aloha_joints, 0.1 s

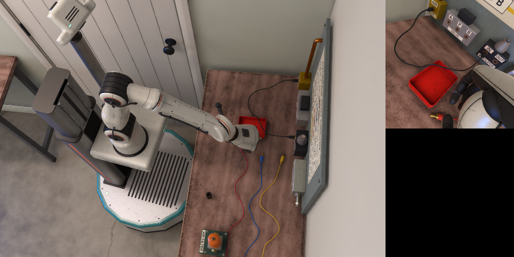R joints -5 8 119 14 38 -43, 552 112 48, -24 2 -97, 90 38 -21, 11, tips 24 43 155, 25 90 156, 9 62 105, -14 57 94, -30 56 84. Torso joints 458. Base. Camera 727 -517 1739, -21 34 -92, 95 29 -11
[-0.082, 0.142, 2.073, 0.236, 0.665, -0.749, 0.08, 0.024, 0.043, 0.155, 0.025, 0.090, 0.156, 0.009, 0.062, 0.105, -0.014, 0.057, 0.094, -0.030, 0.056, 0.084, 0.458, 0.000, 0.000, 0.000]

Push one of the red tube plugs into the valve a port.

[0.039, 0.201, 2.035, 0.460, 0.795, -1.115, 0.08, 0.024, 0.043, 0.155, 0.024, 0.090, 0.156, 0.009, 0.062, 0.105, -0.014, 0.057, 0.094, -0.030, 0.055, 0.085, 0.458, 0.000, 0.000, 0.000]
